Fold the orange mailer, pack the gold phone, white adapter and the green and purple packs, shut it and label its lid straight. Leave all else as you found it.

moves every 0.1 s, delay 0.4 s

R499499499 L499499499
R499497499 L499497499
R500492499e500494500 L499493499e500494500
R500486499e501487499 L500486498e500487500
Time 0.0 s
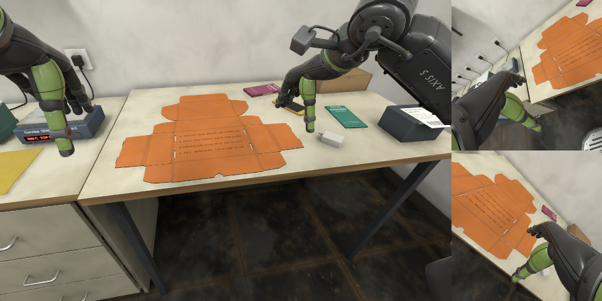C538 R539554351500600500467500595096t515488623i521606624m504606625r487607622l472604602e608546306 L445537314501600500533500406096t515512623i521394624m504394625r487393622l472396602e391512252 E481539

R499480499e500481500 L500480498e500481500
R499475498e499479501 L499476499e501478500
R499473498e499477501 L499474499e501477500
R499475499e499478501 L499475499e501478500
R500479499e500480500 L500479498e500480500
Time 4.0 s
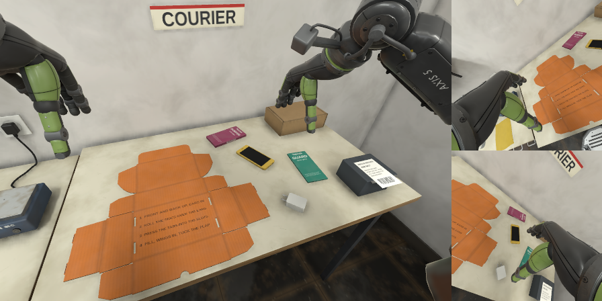C538 R539553350500600501467499595096t515488623i521606624m504606625r487607622l472604602e608546306 L445536313501600500533500406096t515512623i521394624m504394625r487393622l472396602e391512252 E481539

hold
hold
hold
E505505
E525522
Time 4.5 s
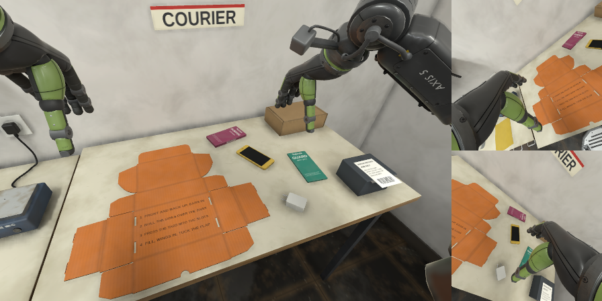C538 R539554351500600500467500595096t515488623i521606624m504606625r487607622l472604602e608546305 L445537313501600499533499406096t515512623i521394624m504394625r487393622l472396602e391512252 E481539

E552544
E572560
E570558
E547540
hold
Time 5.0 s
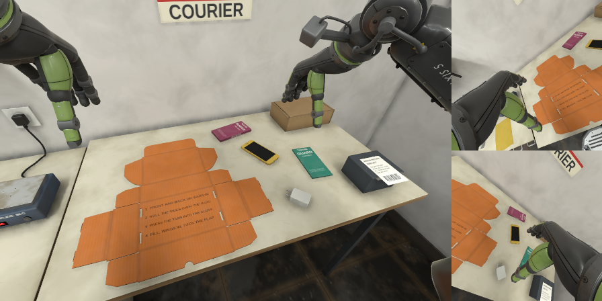C541 R545553349500600500472500596096t515488623i521606624m504606625r487607622l472604602e612545300 L449536317501600500528500404096t515512623i521394624m504394625r487393622l472396602e392511258 E484541

R499499499
hold
hold
hold
hold
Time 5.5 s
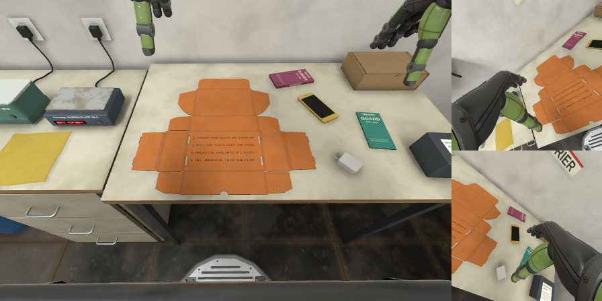C554 R576548336500600500499500600096t515488623i521606624m504606625r487607622l472604602e627541271 L475531331500600500501500400096t515512623i521394624m504394625r487393622l472396602e404507290 E500555

hold
Li499500500m500508500r500503501
Li497500500m500530494r500525500l501510505
Li495500500m501553474r501555484l504540505
Li495500500m502552453r502559458l507562484
Lm502531457r502539446l506553457
Lm501510474l503526456
Ll500503472
Lr501500495l500500492
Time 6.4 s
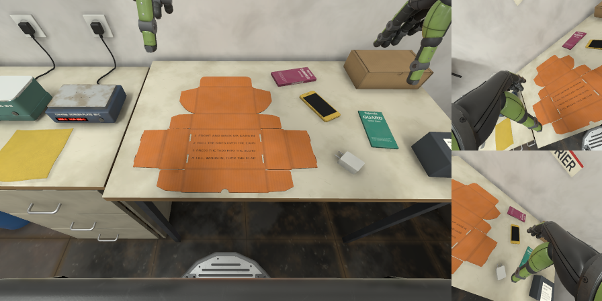C554 R577548336500600500500500600096t515488623i521606624m504606625r487607622l472604602e627541270 L475531331500600500501500400087t515512623i518395624m504425618r488421621l473409608e405507290 E500555

Ll501500498
Ll501500498
hold
hold
Ri499500500m500493500r500499500
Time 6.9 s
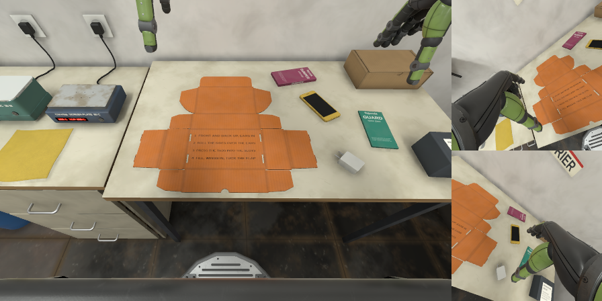C554 R577548336500600500500500600096t515488623i521606624m504606625r487607622l472604602e627541270 L475531331500600500501500400072t515512623i515395624m506456575r490460566l478462562e405507290 E500555

Ri497500500m500467494r500480501l501492504
Ri495500500m501444473r501448487l503463506
Ri495500500m502448457r502437457l507439486
Rm501471460r502457447l506445457
Rr502485460l504473453
Rm501497491r501498486l501496471
Rm501500494r500500498l500501491
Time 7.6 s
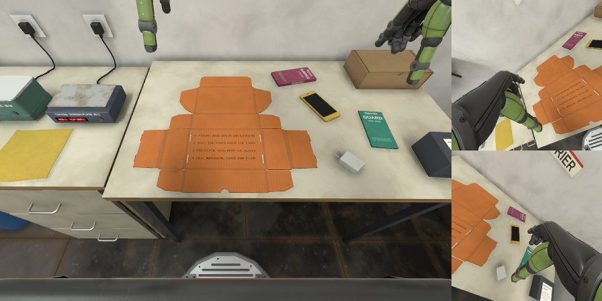C554 R577548336500600500500500600080t515488623i517605624m505561610r488569617l473581609e627541270 L475531331500600500501500400072t515512623i515395624m506456575r491460566l479461560e405507290 E500555

Rr500500497l501500497
Rr500500498
Rr500500498l500500499
Rr500500498
hold
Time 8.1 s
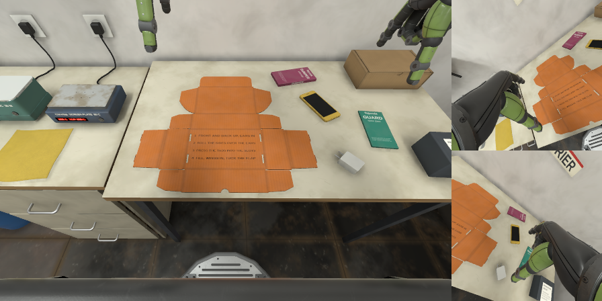C554 R577548336500600500500500600072t515488623i515605624m506544575r490540569l479539561e627541270 L475531331500600500501500400072t515512623i515395624m506456575r491460566l479461560e405507290 E500555

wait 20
R495499499500499502500
R488498498500499505500
R479497497500498509500
R470496496499496513500e500499501
R462494494498496518500e499498502
R454491490497496523500e499499502
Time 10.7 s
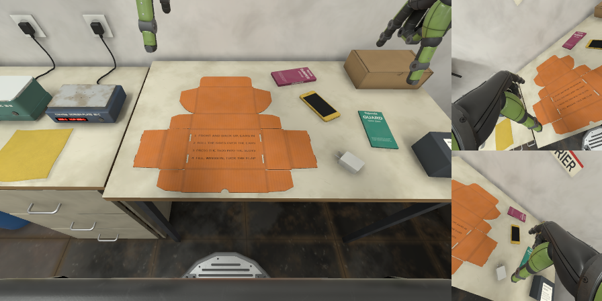C554 R576548336499600500499500600072t515488623i515605624m507544574r490540566l479539560e627541270 L475531331500600500501500400072t515512623i515395624m506456575r491460566l479461560e405507290 E500555

R448487486495495527500e497500505
R443482481491495531500e498499504
R441475476487495535500e498499504
R441467471483496538500e497499505
R444460467478496540500e498502505
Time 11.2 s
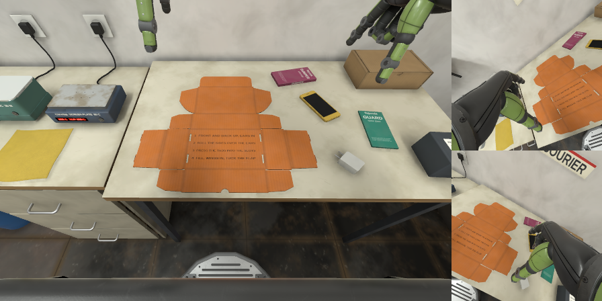C554 R558546333472596496493502600072t515488623i515605624m507544574r490540566l479539560e626540272 L475531331500600499501499400072t515512623i515395624m506456575r491460566l479461560e405507290 E500555

R449452465472496541500e497500506
R458445467466497542500e496499506
R467440472461497541500e497500506
R477439478457496540500e496499506
R486439487452496539500e496499506
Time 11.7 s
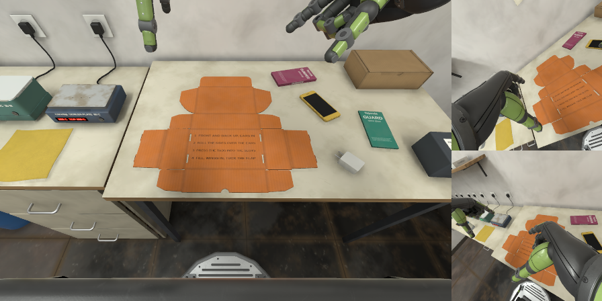C554 R526531319423556470478520595072t515488623i515605624m507544574r490540566l479539560e625540275 L475531331500600500501500400072t515512623i515395624m506456575r491460566l479461560e405507290 E500555

R494444498448496536500e496501507
R501451509446495534500e496501507
R505462519445495531500
R507474526445495529500
R507487530446495526500
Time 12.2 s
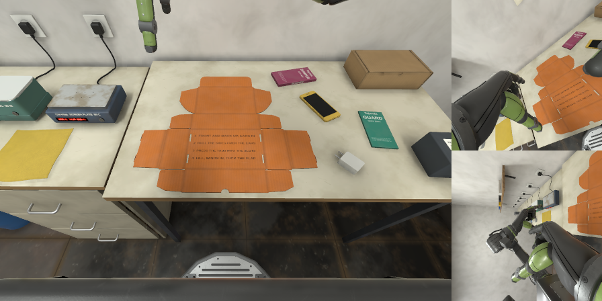C554 R510497305416463459445555563072t515488623i515605624m507544574r490540566l479539560e623539278 L475531331500600500501500400072t515512623i515395624m506456575r491460566l479461560e405507290 E500555

R506499532448496523500
R505509531450497521500
R503517528453497519500e496501506
R501523524457498516500e495502507
R500526520461499513500
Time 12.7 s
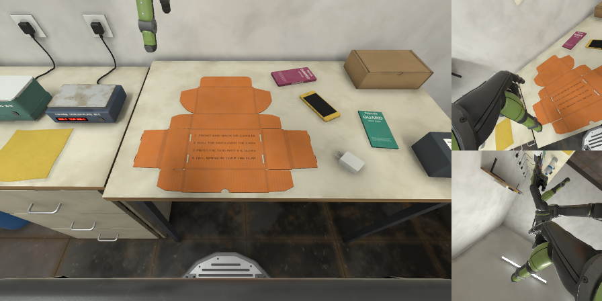C554 R514477320456416532410544493072t515488623i515605624m507544574r490540566l479539560e621538282 L475531331500600499501499400072t515512623i515395624m506456575r491460566l479461560e405507290 E500555

R499527515466500510500
R499525510471500508500
R499522506477501507500
R499518503482501505500
R499512501488501503500
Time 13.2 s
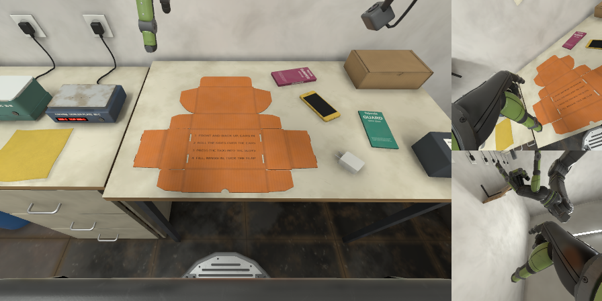C554 R516490336474457586404499471072t515488623i515605624m507544574r490540566l479539560e619538284 L475531331500600499501499400072t515512623i515395624m506456575r491460566l479461560e405507290 E500555

R499506500493501501500
hold
R500499498500500500500
R500498499
hold
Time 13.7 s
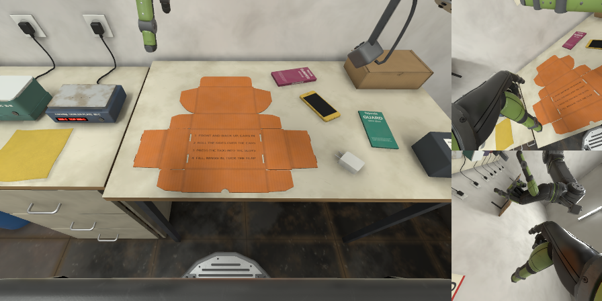C554 R516501340478487597405481476072t515488623i515605624m507544574r490540566l479539560e618537285 L475531331500600500501500400072t515512623i515395624m506456575r491460566l479461560e405507290 E500555

hold
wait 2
R504515503493499499500t500509502i500485502 L497512505500507500500t500491502i500515502
R509532507485499498500t500512501i500483498 L494524511501515499500t500488501i500517498
R511539510481499497500t500512501i500485496 L492530515501518499500t500488501i500515496
R511538511481499497500t500510498i500488485 L492529515501518499500t500490498i500512485
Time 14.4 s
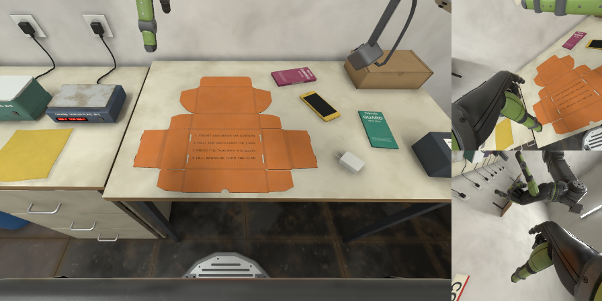C554 R516501340478488597405481476072t515488623i515605624m507544574r490540566l479539560e618537285 L475531331500600500501500400072t515512623i515395624m506456575r491460566l479461560e405507290 E500555

R511538511482499497500t500510493i501489485 L492529514501518499500t500490493i501511485
R511539510482500497500t500512485i500496492 L492529513501518498500t500488485i500504492
R511538510481500497500t501511484i501497495 L493528513501517498500t501489484i501503495e484525496
R511538510481499497500t499504491 L493528514501517499500t499496491e487522496
R511538511481499497500t499500499i500500499 L493529514501517499500t499500499i500500499
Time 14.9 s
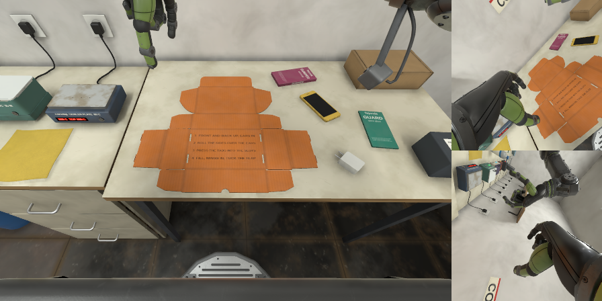C554 R521520345477516596404479480044t515503624i515582616m507544574r490540566l479539560e622538280 L472545338501600500474501404045t515497624i515418616m506456575r491460566l479461560e397518292 E500555

R511540511481499497500t500504499i500496499m500500499r500501499l500500499 L493530514501518499500t500496499i500504499m500500498r499500499l500499499
R511539511482499498500t501501499i500499500m499500500r500501500l500501500 L493528514502518499500t501499499i500501500m500500499r499500500
R511538511482499498500t501504498i501495498m500500499l500500499 L492528514502517499500t501496498i501505498
R511538511481499497500t500500498i500502500m500500501r500500501l500500501e494506510 L492529514501517498500t500500498i500498500m500500501r500500501
R510539511481499497500e493504511 L493529514501518498500
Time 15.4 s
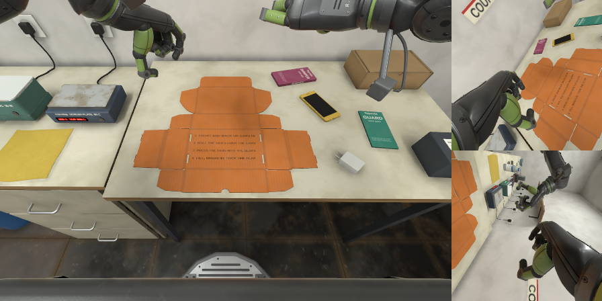C554 R527544352478552583403479487031t515515610i516577608m507544574r490540566l479539559e623540278 L468562347504600501441503419031t515485610i516423608m506456574r490460565l479461560e389534290 E500555

R510539512482500497500e491508514 L493529514501518499500l500500501
R511539512482500497500 L493528514501518499500
R512539512482499497500 L493528515502518499500
R511540511481499497500 L493530514502518499500
R510538512482499497500e484507519 L493529514502518499500
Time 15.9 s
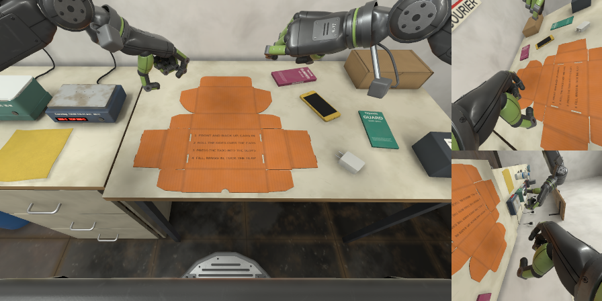C554 R533564358480575562402480492028t516517607i516577607m506544574r490540566l478539560e621543281 L465577354507600502421506439028t516483607i516423607m506456574r490460566l479461559e388543290 E500555

R511539512482500497500 L493529514501518499500
R511538513482500497500 L493529514501518500500
R511539512482499497500 L494528514502517499500
R511540512482499497500 L494529515502517499500
R510537512483500497500 L493527513501517500500e529509518
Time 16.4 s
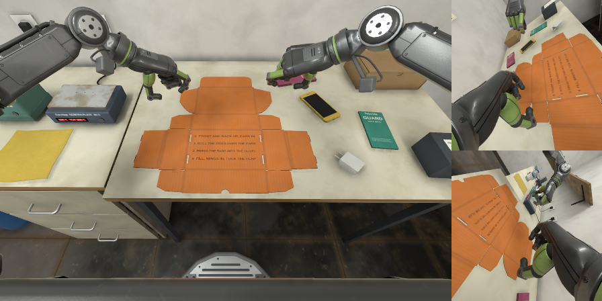C554 R539587364484593533401484497028t516517607i516577607m506544574r490540566l478539560e615549290 L461593362509600501405509469029t516483607i516423607m506456574r490460566l478461560e392554294 E500555

R506522507490500498500 L496515507501511500500e520504512
L499504502e508499505
R501498498 Le503499502
hold
R501498499500500499500
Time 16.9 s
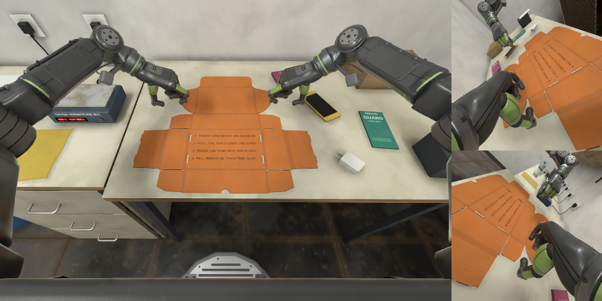C555 R544608370489599501401489500028t516517607i516577607m506544574r490540566l478539560e600556301 L458608370510599499401510499029t516483607i516423607m506456574r490460566l478461560e404562302 E500555

R500499500
hold
hold
hold
R500498498 L499497497
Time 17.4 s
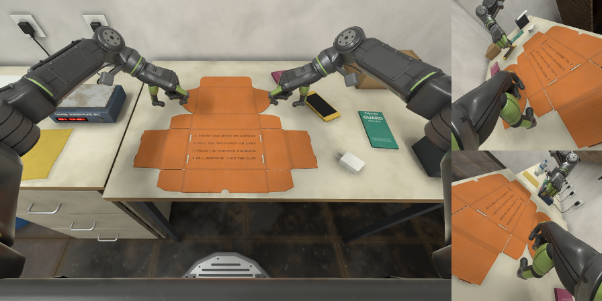C554 R545608370490599500401490500028t516517607i516577607m506544574r490540566l478539560e598557303 L457609370510599500401510500029t516483607i516423607m506456574r490460566l478461560e406562303 E500555

R500497498 L500497497
R500497498
hold
hold
R495511497 L498515499
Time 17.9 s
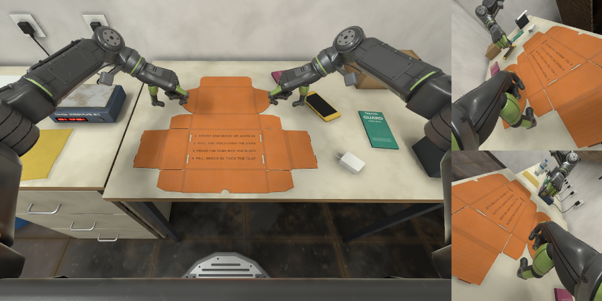C555 R545608370490599500401490500028t516517607i516577607m506544574r490540566l478539560e598557303 L457608370510599500401510500029t516483607i516423607m506456574r490460566l478461560e405562303 E500555

R491522496 L496530499
R490526497e493510502 L496535500
R493523498 L498529500
R497521498 L499525499
R499519497 L500519498
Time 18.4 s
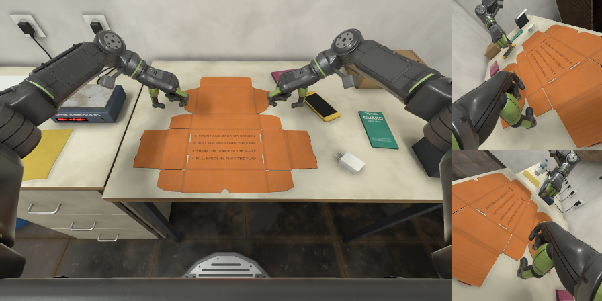C554 R543611370490599500401490500028t516517607i516577607m506544574r490540566l478539560e598558303 L457613370510599500401510500029t516483607i516423607m506456574r490460566l478461560e405563303 E500555

R500510498 L500510498
hold
L500499499
hold
R499499499
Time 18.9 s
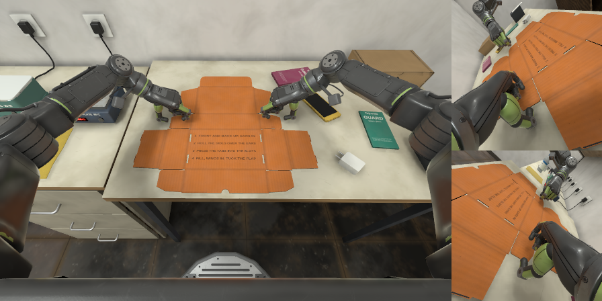C555 R541623369490599500401490500028t516517607i516577607m506544574r490540566l478539560e596564303 L456627370510599500401510500029t516483607i516423607m506456574r490460566l478461560e409570303 E500555

R500501499 L500501499
R500503499 L500503499
R500504499 L500504498
R500498499 L500499498
hold
hold
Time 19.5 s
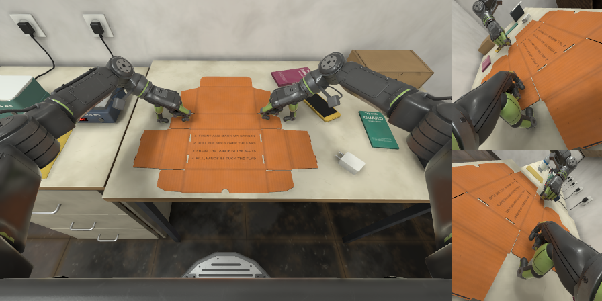C554 R541624369490599500401490500028t516517607i516577607m506544574r490540566l478539560e596564303 L456628370510599500401510500029t516483607i516423607m506456574r490460566l478461560e409571303 E500555

hold
L500499499
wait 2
R500501499
R500503499
R499504498 Lt501501500
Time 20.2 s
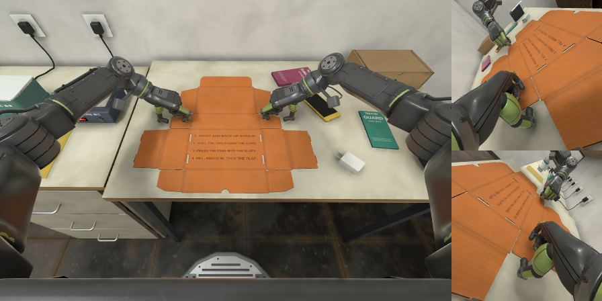C554 R541624369490599500401490500028t516517607i516577607m506544574r490540566l478539560e595564303 L456628370510600500400510500029t516483607i516423607m506456574r490460566l478461560e409571303 E500555

R499504498
R500505499
R500505499
R500504499
R500499499
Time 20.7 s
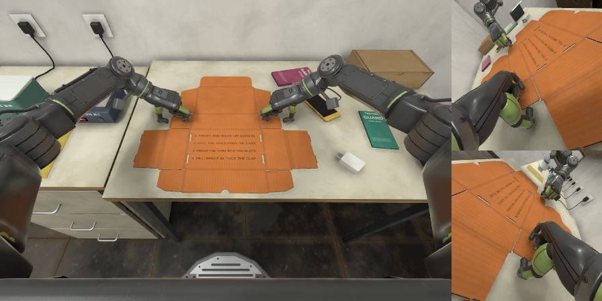C554 R541626369489599500401489500028t516517607i516577607m506544574r490540566l478539560e595565303 L456628370510600500400510500029t516483607i516423607m506456574r490460566l478461560e409571303 E500555

L500499499
hold
Lt499500500
R500499498
hold
